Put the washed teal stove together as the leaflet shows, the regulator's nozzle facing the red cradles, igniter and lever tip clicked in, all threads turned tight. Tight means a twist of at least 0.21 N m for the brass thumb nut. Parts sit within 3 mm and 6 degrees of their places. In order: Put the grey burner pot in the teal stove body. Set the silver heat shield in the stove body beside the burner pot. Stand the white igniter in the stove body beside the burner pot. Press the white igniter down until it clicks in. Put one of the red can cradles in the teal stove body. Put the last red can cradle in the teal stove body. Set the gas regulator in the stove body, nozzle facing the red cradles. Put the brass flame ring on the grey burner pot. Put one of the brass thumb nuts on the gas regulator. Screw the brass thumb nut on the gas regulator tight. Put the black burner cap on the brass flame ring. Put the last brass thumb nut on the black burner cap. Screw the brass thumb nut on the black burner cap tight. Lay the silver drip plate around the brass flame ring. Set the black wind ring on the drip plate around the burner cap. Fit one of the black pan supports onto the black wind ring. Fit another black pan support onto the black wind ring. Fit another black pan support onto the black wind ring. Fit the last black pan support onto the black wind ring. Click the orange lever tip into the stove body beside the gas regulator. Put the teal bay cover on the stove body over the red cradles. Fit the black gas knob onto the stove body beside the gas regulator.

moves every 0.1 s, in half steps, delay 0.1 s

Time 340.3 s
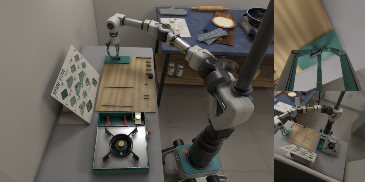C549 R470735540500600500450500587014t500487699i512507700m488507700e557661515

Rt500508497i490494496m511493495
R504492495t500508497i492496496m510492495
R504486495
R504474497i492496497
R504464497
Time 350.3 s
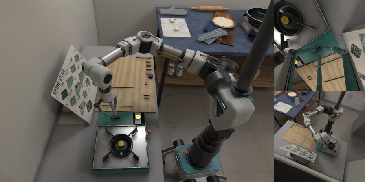C549 R477714393508600500447504584030t500479700i520511700m482510700e520648467

hold
hold
hold
B497500500
B489501499
B477503497
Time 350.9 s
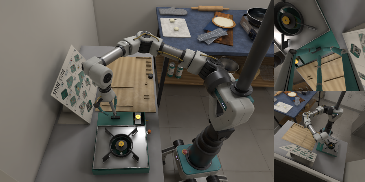C549 R478713393508600500447504584029t500479700i518510699m482510700e522647468

B465504496
B454505495
B444506494
B438507493
B434508492
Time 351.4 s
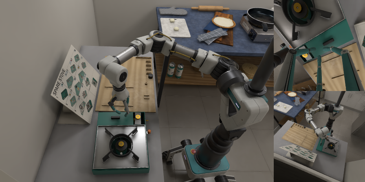C549 R497713396508600500448504585029t500479700i518510699m482510700e541647470

B432508492
B433508492
B437507493
R501498498 B443506493
B450505494
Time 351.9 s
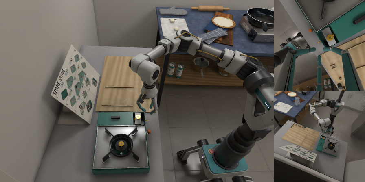C549 R532713400508600500450504587029t500479700i518510699m482510700e578647473

B460504495
B472503497
B485502499
hold
hold
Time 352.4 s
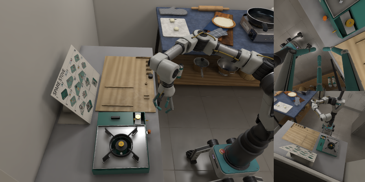C549 R551713403508600500452504587029t500479700i518510699m482510700e598648474

hold
hold
hold
hold
R497486521501500498500t500498500i502501500m498501500
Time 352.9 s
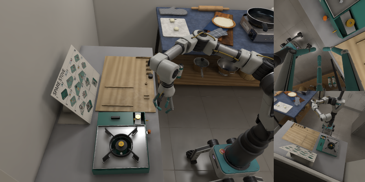C549 R551713403508600500452504587029t500479700i518510699m482510700e598647474

R493474548500500496500t500492500i507504500m493504500
R484474588499500493500t500491500i508505500m492505500
R479482618501500489500
R475496639502498487500i502501500
R473504649500498487500
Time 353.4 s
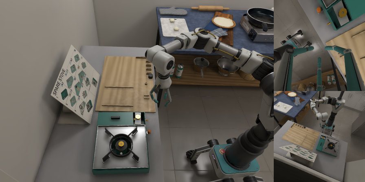C549 R547710419513599500452507587048t500470700i526515699m474515700e601648482

R473512653500498487500
R473516653500500487500
R474518652502500486500e517508526
R476522648502500486500
R476526648502498486500
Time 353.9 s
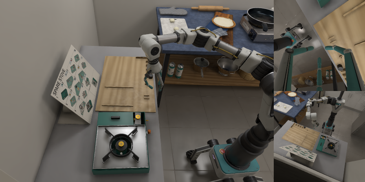C549 R542713450523597499452512587048t500470700i526515699m474515700e606650490

R475530650502498487500
R475534650502498487500
R476538646502500487500
R480540635503498490500
R485542619503498490500
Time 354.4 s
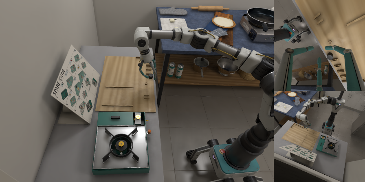C549 R537720480532595499453517587048t500470700i526515699m474515700e604654488

R492542591
R498540564503500495500
R503528535
hold
hold
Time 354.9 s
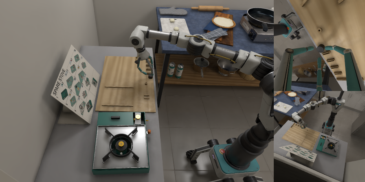C549 R536728494536593499453519587048t500470700i526515699m474515700e599659480

hold
hold
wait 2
R507496495
R510496494
hold
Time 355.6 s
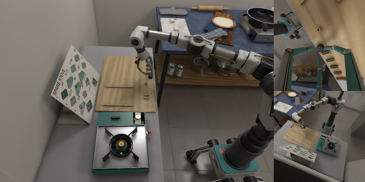C549 R536728494536593500453518587048t500470700i526515699m474515700e599659481

hold
hold
R506498496
hold
R506500496
R510512498
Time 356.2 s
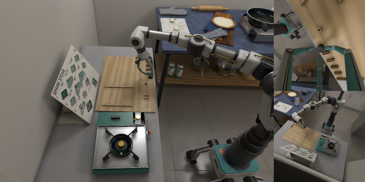C549 R536728494536593500453518587048t500470700i526515699m474515700e600659482

R512526497
R514536498
R514536498499498502500
R512526497
hold
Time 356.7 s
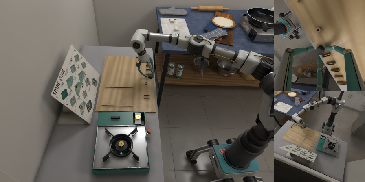C549 R537734494536593500453518586048t500470700i526515699m474515700e601661484

R508502497500500500500
R505498498t500503500i498499500m502498500
Rt500506500i496498500m505497500
Rt500506500i496498500
Rt500506500i496498500m505497500
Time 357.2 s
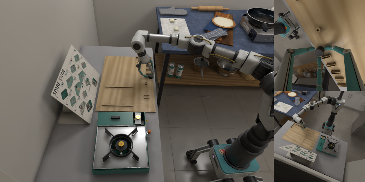C549 R538735494536593500453518586040t500474700i523514699m477513700e602662486

Rt500506500i496498500m505497500
Rt500506500i496498500m505497500
Rt500502499i499499499m502499499
Rt500506498i493495498m508495497
Rt500511496i486492495m515491494
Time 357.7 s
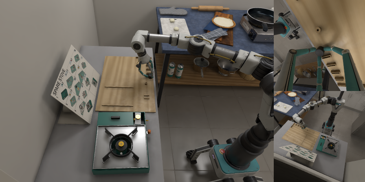C549 R538735494536593500453518586031t500480700i521512699m481511700e602662486

Rt500515495i482490494m518489493
hold
R505492498t500513496
R504488497
R505476498i482490494
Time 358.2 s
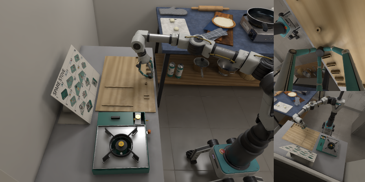C549 R538735494536593500453518586029t500481699i520512699m482511699e602662486

R504466495
R506460496
R506460496
R505470498
hold
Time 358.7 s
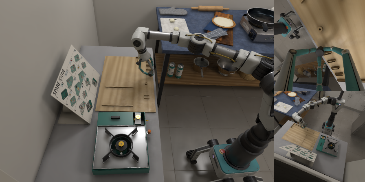C549 R538729494536593500453518586028t500481699i519511699m482511699e602659486

hold
hold
hold
R509486476502498510500
R514474453501498521500
R519470427501496534500
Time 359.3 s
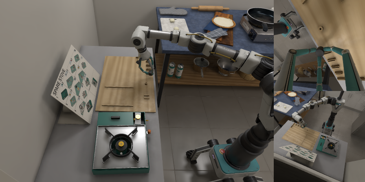C549 R537728493535594500452518586028t500481699i519511699m482511699e603658486

R524474409500494542500
R525486392500494547500
R527492373500492555500e575494576
R532498355501490563500
R534504341502488570500
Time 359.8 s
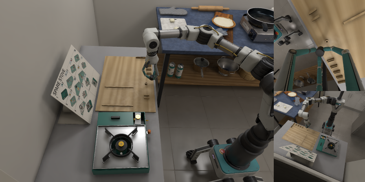C549 R539725476508600503446501584028t500481699i519511699m482511699e618655505

R536510333502488574500
R533516330502488574500t500512497i482491494m518490494
R532520331502488574500
R527522333505488573500e463506471
R524524334507488572500
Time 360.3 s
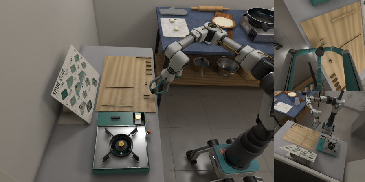C549 R541727445458591506447470579028t500481699i519512699m482511699e625655511

R520526334507490572500
R515528334508490575500
R507528342507492572500
R500526352506492567500e396558343
R490520378505494554500e412512340
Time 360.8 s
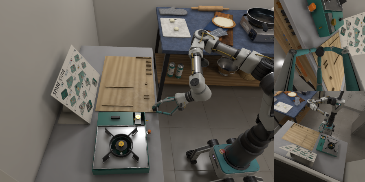C549 R542731410417555506466440573028t500481699i519512699m482511699e602663486

R482514409502496541500e431462347
R479504446503498526500e457448386
Re479462437
hold
hold
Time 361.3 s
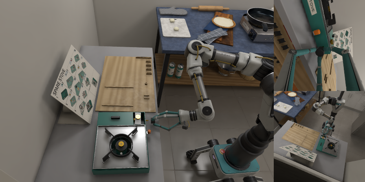C549 R538733395406535505479433571028t500481699i519512699m482511699e593658465

hold
hold
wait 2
R500498500
R498498499
Rm519491494
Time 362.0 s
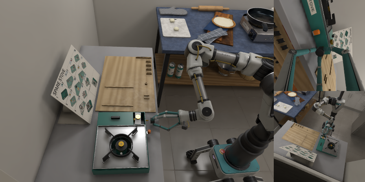C549 R537733395406535505479432571028t500481699i519512699m482511699e593657465

hold
hold
R486498498499500502500
R472496498
R470496497
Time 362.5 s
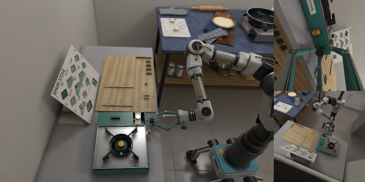C549 R536733395406535505479433571028t500482699i519512699m482511699e593657465

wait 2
R501498498
hold
Ri481491494
R496498498
R483498498
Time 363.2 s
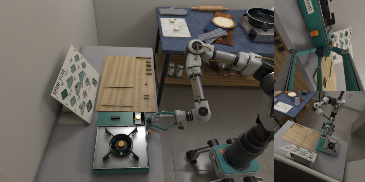C549 R533733395406534505479433571028t500482699i519512699m482511699e593657465

R475496497
R472496498
R479496497
hold
Ri485493495m519490493
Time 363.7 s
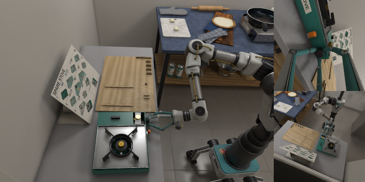C549 R529732395406534505479433571027t500482699i516511698m481511700e593657465

hold
hold
R494500499i487494496
R491500500
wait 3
R498500499
R503500499t500509497i490495498m515493495
Rt500503499i497498499m505498498
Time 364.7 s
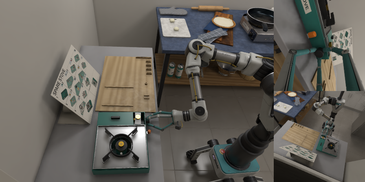C549 R529732395406534505479433571027t500482699i516511697m481511699e593657465

Rt500499500i500501500m499500500
Rt500499500i501501500m499500500
Rt500498500i501501500m499500500
Rt500498500i501501500m498501500
R503498499t500493500i505503501m495502500
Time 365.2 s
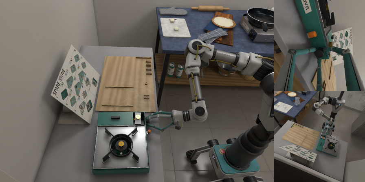C549 R529732395406534505479433571032t500479699i519512697m479512699e593657465

Rt500493500i508504502m496502500
Ri510505502
Ri511505503
R501496498t500499500i511505503
Ri512505503
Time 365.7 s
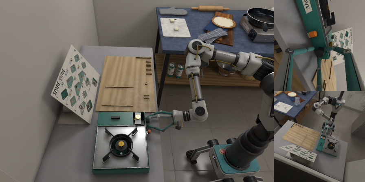C549 R529733395406534505479433571043t500472699i523514698m475514700e593657465

Ri512506503
Ri513506503
Ri513506503
Ri514507503
hold
R510494498i514507503
R534492499i515507503
R562474501
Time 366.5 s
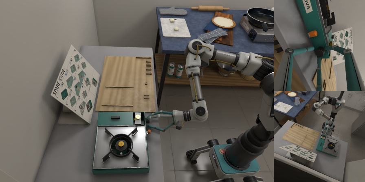C549 R530733395406534505479433571048t500471699i530517700m475514700e593657465

R588448502i497499499
R592420502i488495498e507436499
R584402500i488494498e511406487
R564404500i493496499e515388474
R545416499e518402480
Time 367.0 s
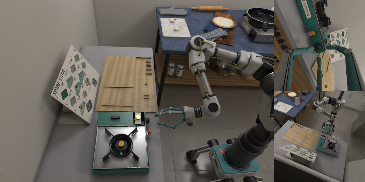C549 R546720395406534504479433571046t500471699i527516700m475514700e594644464

R526438501e517430493
hold
Ri499500500
hold
hold
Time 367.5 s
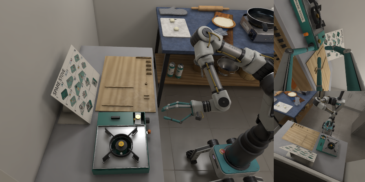C549 R550711396406534505479433571045t500471699i525515699m475514700e596635463

hold
R503496499
hold
hold
hold
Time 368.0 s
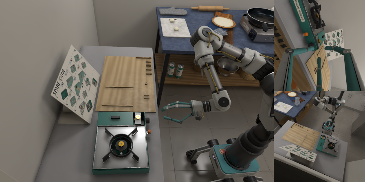C549 R550711396406534505479433571045t500471699i525515699m475514700e597635463

hold
hold
hold
hold
hold
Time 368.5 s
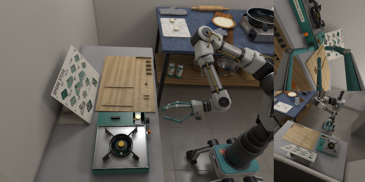C549 R550711396406534505479433571045t500471699i525515699m475514700e597635463

done
